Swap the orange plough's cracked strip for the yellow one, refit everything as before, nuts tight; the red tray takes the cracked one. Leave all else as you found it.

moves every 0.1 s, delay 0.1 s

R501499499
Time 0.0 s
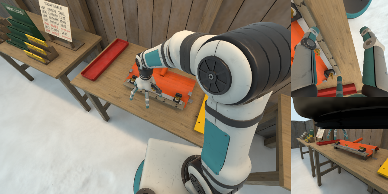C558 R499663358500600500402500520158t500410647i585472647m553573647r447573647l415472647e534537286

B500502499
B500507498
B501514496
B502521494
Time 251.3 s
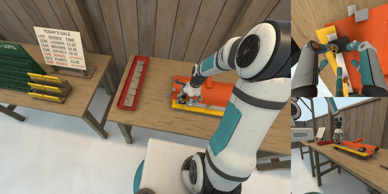C558 R566682361500600500597500524072t500457646i542487647m526536647r474535646l458487646e557542297

R507499522501465500500
R509499516501465500500t500503500
R509499508500465500500t500506499
R507499497500464500500t500507499
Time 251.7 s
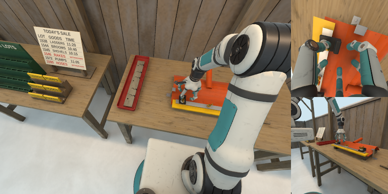C558 R568682372500600500566500575076t500451648i542487647m526536647r474535646l458487646e558546303

R501499490501464500500t500505499
R493499484500464500500
R484500483500464500500
R476500485500464500500t500497500
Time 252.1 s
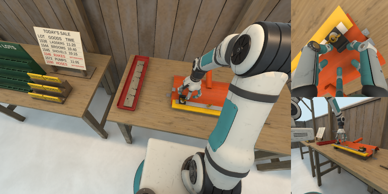C558 R567682369500600500524500597070t500460646i542487647m526536647r474535646l458487646e557544301

R472500489500464500500t500496501
R471500493500464500500t500496501
R472499497500464500500t500496501
R474499500500465500500
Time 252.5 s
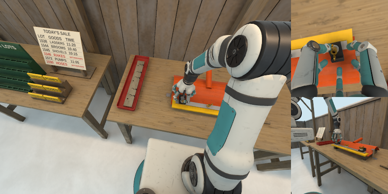C558 R556683365500600500469500595072t500456647i542487647m526536647r474535646l458487646e552542299

R478499503500465501500
R484499505500465501500
R491499506501465501500t500505499
R500499505501464500500t500506499
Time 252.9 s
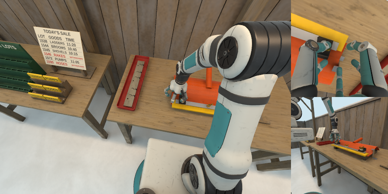C558 R546683366500600499424501565076t500451647i542487647m526536647r474535646l458487646e549543300

R510499501500464500500
R516500493500464500500t500502500
R518500484500464501500t500499500
R517500476500464501500t500497500
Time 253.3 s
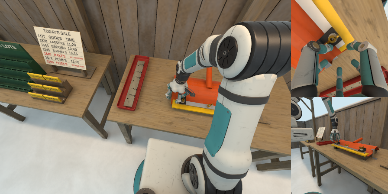C558 R549683365500600500400500509070t500460646i542487647m526536647r474535646l458487646e550542298

R514499471500464500500
R510499469500464500500t500496501
R504499472500470500500t500496501
R499500477500481500500
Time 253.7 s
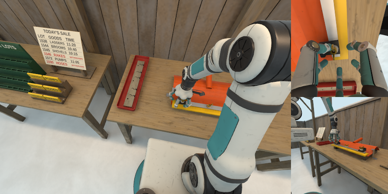C558 R554683355500600500408500461072t500456646i542487647m526536647r474535646l458487646e552539293

R493500483500490500500
R488500489t500503500
R485500496
R483499503t500506499
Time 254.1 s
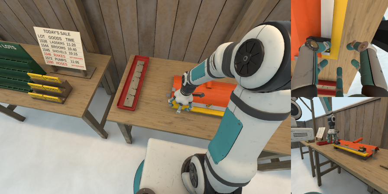C558 R550683348500600500417500444076t500451647i542487647m526536647r474535646l458487646e550537289

R486499510500500500500t500507499
R491499516
R498499519t500504499
R506500519
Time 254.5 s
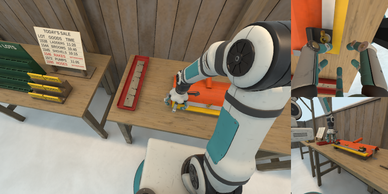C558 R545683352501600500417500444071t500459646i542487647m526536647r474535646l458487646e548539292

R513500515t500499500
R518499508t500497501
R519499500t500495501
R517500493t500494501
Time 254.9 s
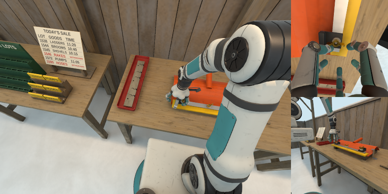C558 R550683357500600500417500444069t500462645i542487647m526536647r474535646l458487646e550540294

R512500489t500494501
R507499487t500495501
R504499489t500496501
hold
